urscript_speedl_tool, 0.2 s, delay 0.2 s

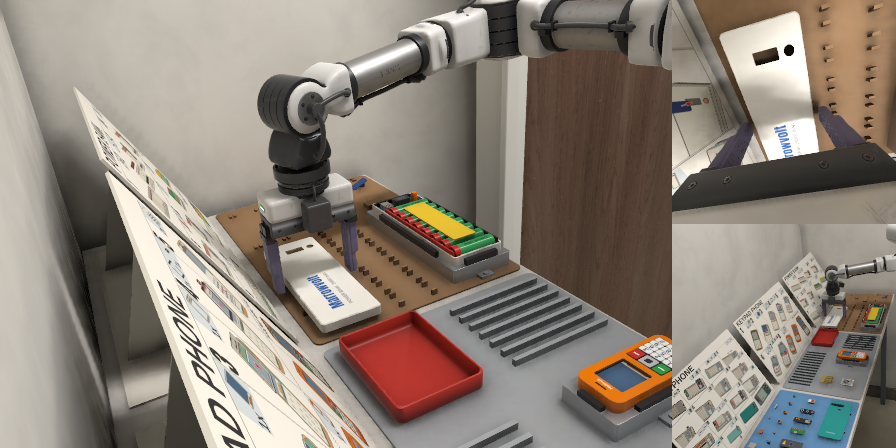R -66 380 665, 0 100 0, 91 0 41, 92. Base. Camera 405, -4 43 90, 99 10 0

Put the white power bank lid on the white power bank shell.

speedl(in_tool([0.001, -0.001, 0.003, 0.00, 0.00, 0.00]), a=5)
rq_move(134)
set_base([0.000, 0.000, 0.00])
